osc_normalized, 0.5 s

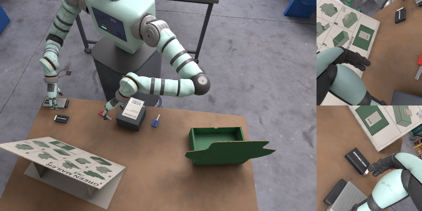R 477 -78 54, 0 0 -100, 87 49 0, 77, tips 13 -5 105, 18 84 106, 4 84 106. L 394 238 136, -1 0 -100, -91 42 1, 78, tips 13 6 104, 18 -85 105, 3 -85 105. Base. Camera 709 649 1023, -45 -25 -86, -55 83 4

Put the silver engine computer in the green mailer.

[0.034, -0.210, -0.097, -0.004, 0.001, 0.024, -0.91, 0.000, 0.000, 0.000, 0.000, 0.000, 0.000, 0.000, 0.000, 0.000, 0.001, -0.002, 0.000, 0.000, 0.000, 0.000, -0.93, 0.000, 0.000, 0.000, 0.000, 0.000, 0.000, 0.000, 0.000, 0.000, 0.000, 0.000, 0.000]
